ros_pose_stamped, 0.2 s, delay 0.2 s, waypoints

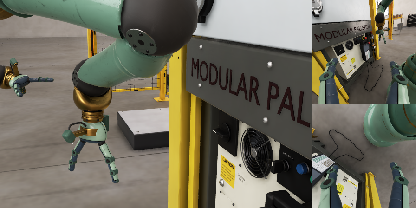R 177 -243 682, -7 0 -100, 0 100 0, 83, tips 0 -50 96, 0 49 97. L 377 99 768, -15 -99 -7, -96 16 -25, 83, tips 0 50 96, 0 -49 97. Camera -283 -617 962, 85 45 -25, 47 -88 0
right_pose: {position: {x: 0.1772, y: -0.2426, z: 0.6816}, orientation: {x: 0.001, y: -0.999, z: -0.001, w: 0.035}}
right_gripper: {position: 0.0832}
right_thumb: {thumb_x: 0.0000, thumb_y: -0.0495, thumb_z: 0.0964}
right_index: {index_x: 0.0000, index_y: 0.0490, index_z: 0.0969}
left_pose: {position: {x: 0.3772, y: 0.0992, z: 0.7676}, orientation: {x: 0.404, y: -0.610, z: 0.505, w: 0.458}}
left_gripper: {position: 0.0832}
left_thumb: {thumb_x: 0.0000, thumb_y: 0.0497, thumb_z: 0.0964}
left_index: {index_x: 0.0000, index_y: -0.0494, index_z: 0.0967}

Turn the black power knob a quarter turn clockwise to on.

right_pose: {position: {x: 0.1774, y: -0.2422, z: 0.6765}, orientation: {x: 0.001, y: -0.999, z: -0.001, w: 0.035}}
left_pose: {position: {x: 0.3779, y: 0.0994, z: 0.7635}, orientation: {x: 0.403, y: -0.610, z: 0.506, w: 0.457}}
